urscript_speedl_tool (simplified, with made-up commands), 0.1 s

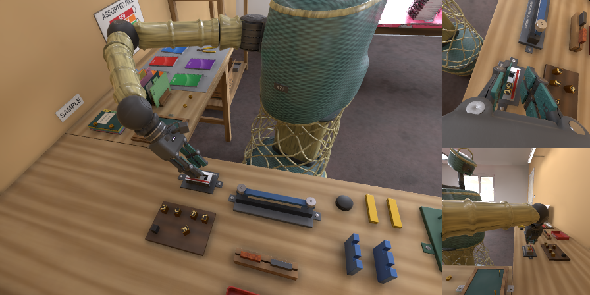R -116 529 404, 56 81 -17, -29 -1 -96, 28. Camera 612, -6 74 67, 100 8 0

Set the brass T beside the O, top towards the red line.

speedl(in_tool([0.077, 0.224, -0.001, -0.15, 0.01, 0.19]), a=5)
rq_move(191)
